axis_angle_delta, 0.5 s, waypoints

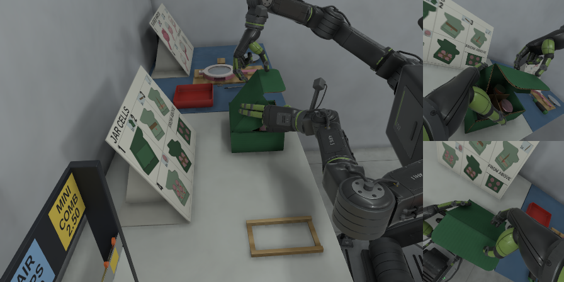R 522 -161 1029, -42 13 -90, 90 20 -39, 58, tips 15 10 125, 24 83 126, 7 83 125, -10 40 66, -22 39 60. L 468 -65 950, 18 -91 -38, -98 -15 -10, 96, tips 11 12 123, 26 -137 104, 8 -140 113, -10 -40 66, -22 -39 60. Base. Camera 476 851 1453, 17 -81 -56, -99 -16 -7

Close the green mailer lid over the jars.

right position: -2.2 4.4 -1.0; rotation: -0.99 -0.09 -0.10 7.9; gripper: 5.8; thumb: 0.0 0.0 0.0; index: 0.0 0.0 0.0; middle: 0.0 -0.1 0.0; ring: 0.0 0.0 0.0; little: 0.0 0.0 -0.1
left position: -0.1 0.0 -0.1; rotation: 0.13 0.96 -0.25 0.2; thumb: 0.0 0.0 0.0; index: 0.0 0.0 0.0; middle: -1.1 1.3 0.7; ring: 0.0 0.0 0.0; little: 0.0 0.0 0.0
